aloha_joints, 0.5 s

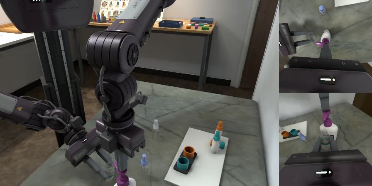R joints 40 28 -109 86 39 -33 -118, 478 13 94, 78 39 -48, 41 -91 -6, 28. L joints 81 5 -107 59 -71 1 76, 545 29 172, 0 0 -100, 93 37 0, 0. Torso joints 864. Base. Camera 898 -110 573, -77 42 -47, 48 88 -1
[1.414, 0.095, -1.859, 1.025, -1.232, 0.018, 1.330, 0.00, 0.690, 0.484, -1.905, 1.508, 0.689, -0.582, -2.056, 0.25, 0.864, 0.000, 0.000, 0.000]

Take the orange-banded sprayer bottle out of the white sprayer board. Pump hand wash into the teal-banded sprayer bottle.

[1.413, 0.095, -1.860, 1.024, -1.231, 0.016, 1.329, 0.00, 0.705, 0.455, -1.872, 1.453, 0.631, -0.570, -2.019, 0.16, 0.864, 0.000, 0.000, 0.000]
